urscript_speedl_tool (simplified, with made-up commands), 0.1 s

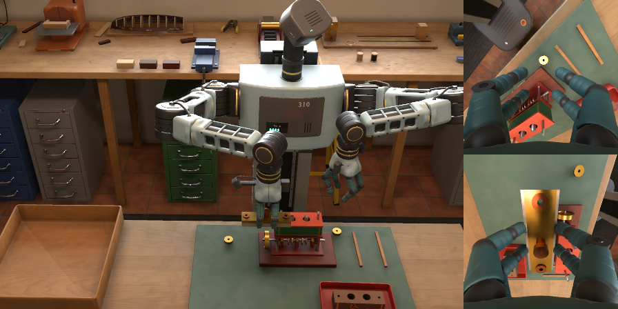R 88 956 1042, -1 100 -1, 1 1 100, 35, tips 19 -26 130, 19 26 130, -19 26 130, -19 -26 130. L 316 996 1195, 0 100 -1, 71 -1 -71, 35, tips 19 27 130, 19 -25 130, -19 -25 130, -19 25 130. Base. Camera 2026, 0 59 81, 100 0 0

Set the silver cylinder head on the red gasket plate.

right: speedl(in_tool([-0.185, 0.130, 0.010, 0.00, 0.00, 0.00]), a=5)
right: rq_move(209)
right: set_thumb([0.000, 0.000, 0.000])
right: set_index([0.000, 0.000, 0.000])
right: set_middle([0.000, 0.000, 0.000])
right: set_ring([0.000, 0.000, 0.000])
left: speedl(in_tool([0.015, 0.007, 0.148, -0.01, 0.00, -1.00]), a=5)
left: rq_move(230)
left: set_thumb([0.000, 0.000, 0.000])
left: set_index([0.000, 0.000, 0.000])
left: set_middle([0.000, 0.000, 0.000])
left: set_ring([0.000, 0.000, 0.000])
set_base([0.000, 0.000, 0.00])
